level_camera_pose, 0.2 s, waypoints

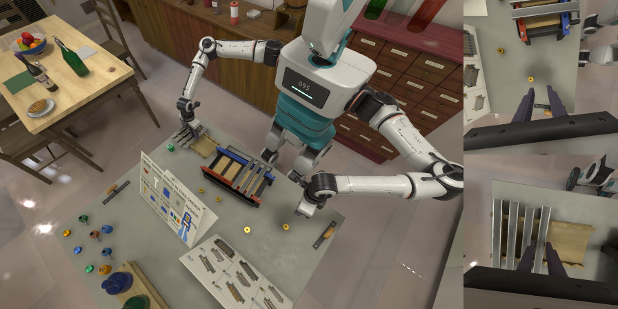R -265 943 690, 0 100 0, 75 0 -66, 27. L 238 794 207, -1 100 0, 55 0 84, 33. Base. Camera 986, -4 86 51, 100 5 0
R434736422500600500575500434027 L559698302499600500555500584033 B500500500

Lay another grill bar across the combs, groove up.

R434738423500600500575500434027 L559698302500600500556500583033
